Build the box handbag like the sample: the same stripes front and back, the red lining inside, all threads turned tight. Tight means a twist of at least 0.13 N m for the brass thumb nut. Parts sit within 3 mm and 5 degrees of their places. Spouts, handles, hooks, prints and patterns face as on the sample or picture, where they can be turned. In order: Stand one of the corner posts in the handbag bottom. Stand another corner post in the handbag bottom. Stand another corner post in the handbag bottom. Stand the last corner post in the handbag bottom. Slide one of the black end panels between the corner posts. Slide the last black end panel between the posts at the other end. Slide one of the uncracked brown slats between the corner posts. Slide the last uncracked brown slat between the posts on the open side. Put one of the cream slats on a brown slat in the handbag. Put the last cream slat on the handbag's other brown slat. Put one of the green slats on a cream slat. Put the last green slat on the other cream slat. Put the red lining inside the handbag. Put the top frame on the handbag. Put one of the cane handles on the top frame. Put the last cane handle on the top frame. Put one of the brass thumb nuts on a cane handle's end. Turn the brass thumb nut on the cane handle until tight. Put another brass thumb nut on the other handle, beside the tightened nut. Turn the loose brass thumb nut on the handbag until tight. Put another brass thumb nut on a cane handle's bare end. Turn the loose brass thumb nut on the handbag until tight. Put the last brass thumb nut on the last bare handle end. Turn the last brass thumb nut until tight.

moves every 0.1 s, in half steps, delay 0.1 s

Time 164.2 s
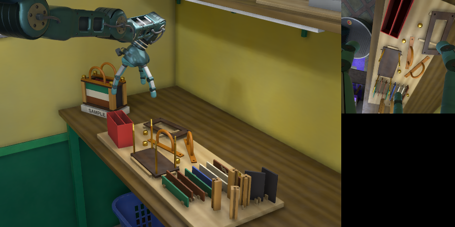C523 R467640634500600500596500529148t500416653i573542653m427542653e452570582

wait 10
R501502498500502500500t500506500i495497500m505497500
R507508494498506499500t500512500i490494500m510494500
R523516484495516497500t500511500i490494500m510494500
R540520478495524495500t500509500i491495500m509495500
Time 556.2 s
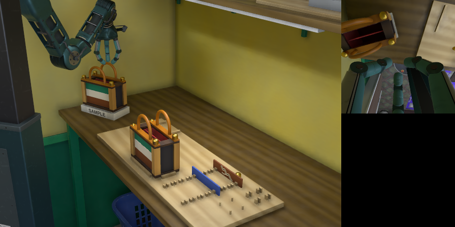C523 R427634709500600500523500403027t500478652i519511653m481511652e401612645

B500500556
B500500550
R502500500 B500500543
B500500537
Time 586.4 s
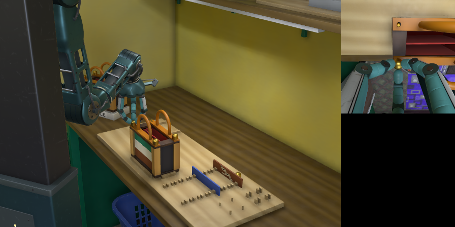C523 R464661614500600499503499400014t500485653i513508653m487508652e435620540

R502492500500394500500
R502498501502384500500
R501502504502382500500
R500504502500390500500
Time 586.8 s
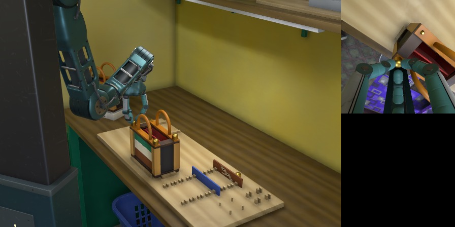C523 R464660614501600500576500434013t500486653i513507653m487508652e442618549

R500502502500430500500
R500500500500474502500
hold
hold
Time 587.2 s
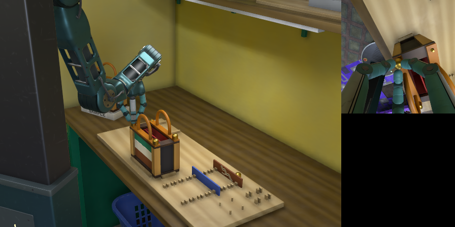C523 R464660614500600501592500461013t500486653i513507653m487508652e445616553

R500508500498550499500
R500514500498598499500
R500512498500616500500
R500508498500618500500
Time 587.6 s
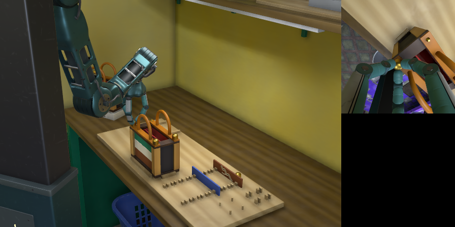C523 R464661614500600499558500418013t500486652i513507652m487508652e440618546

R500502498500620498500m501500501
R500498498501604498500
R500494500502522500500
R500492498500436500500
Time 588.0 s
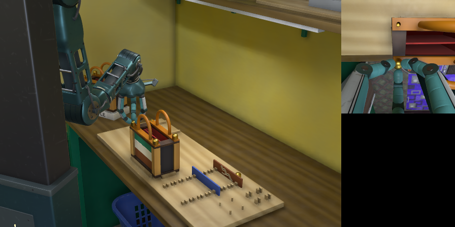C523 R464661614500600500503500400013t500485653i513508653m487507653e435620540

R500494500500392500500
R502498501500382500500
R502504501500382500500
R500508502500398502500
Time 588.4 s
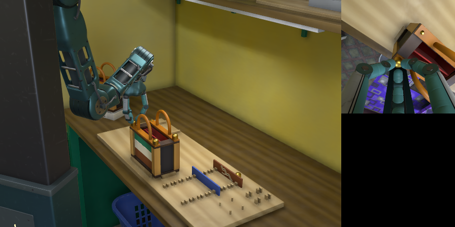C523 R464660614501600500576499435013t500485653i513507653m487507653e442617549

R500510502500480502500
R500512500500566500500
R500510498500610500500m500500499
R500508498500620500500m501500499
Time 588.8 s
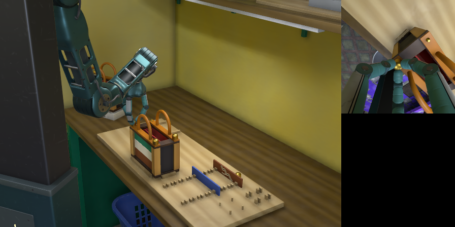C523 R464661614500600500558500419013t500485652i513507653m487507653e440618546

R500504498500622500500
R500498500500606498500
R498494500500524498500
R500492498502436500500
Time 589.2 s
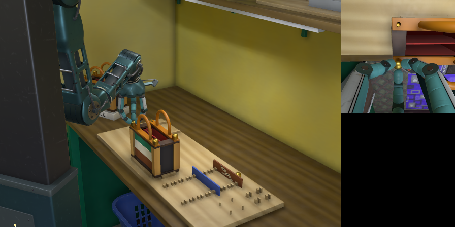C523 R464661614500600499503499400013t500485653i513508653m487507652e435620541

R502492500502392501500
R502498501500384500500
R501504504500382500500
R500508502500398502500
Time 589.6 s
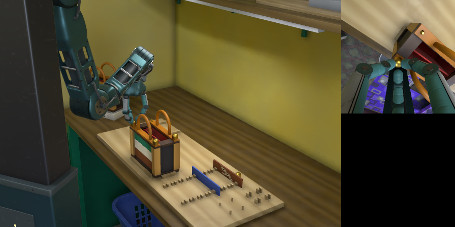C523 R464660614501600499576499435013t500485653i513507653m487507652e442617549

R500510502500480502500
R500512500500566500500
R500510498500610498500
R499506496500620498500
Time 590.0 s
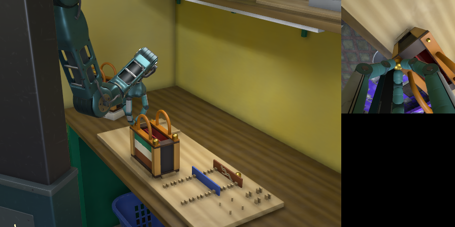C523 R464661614500600500559500419013t500485653i513507652m487507652e440618546

R500502498500622500500
R500498500500606500500m500500501
R500494500502524500500
R500492498502436500500
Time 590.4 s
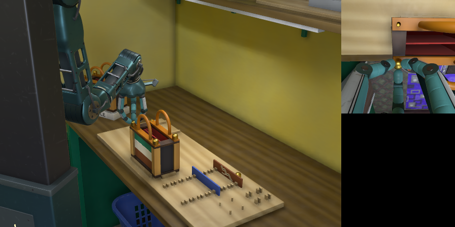C523 R464661614500600499503499400014t500485653i513508653m487508653e435620540

R500492500502394500500
R500496502500384500500
R503504503500382500500
R503508503500396500500
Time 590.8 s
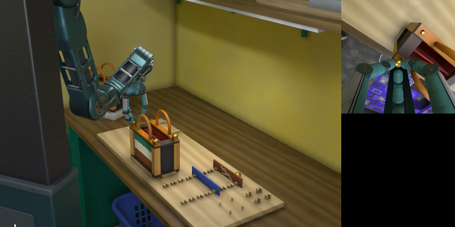C523 R464660614501600499575499434013t500485653i513507653m487507653e442617549

R500510502500478502500
R500512500500566500500
R499510496500610500500m501500499
R499508496500620500500
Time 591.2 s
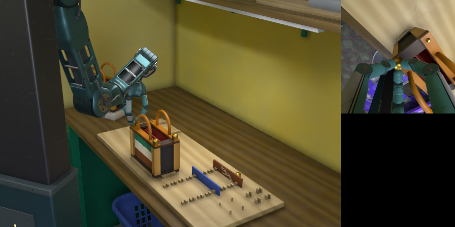C523 R464661614500600500558500419013t500485653i513507653m487508653e440618546

R500504498500622500500
R498498500500606498500
R498494500501524498500
R500490498502436500500
